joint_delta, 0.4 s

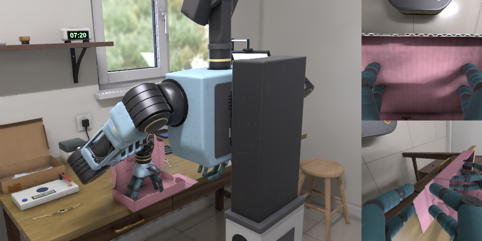R joints 4 86 -52 115 -41 28 76, 322 -224 41, 19 75 -64, 15 62 77, 20, tips 19 -18 131, 19 18 131, -19 18 131, -19 -18 131. L joints 48 19 -76 92 -130 90 160, 403 21 13, 0 0 -100, -1 100 0, 112, tips 18 66 131, 19 -66 131, -19 -66 131, -19 66 131. Torso joints 690. Base. Camera -535 673 584, 72 -65 -25, -67 -74 -3

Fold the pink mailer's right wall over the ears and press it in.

R475364475324672542274499i500499500m500500500r500500500 L495498496489497491495489t500495502i500505502m500505502r500494502 B500500500
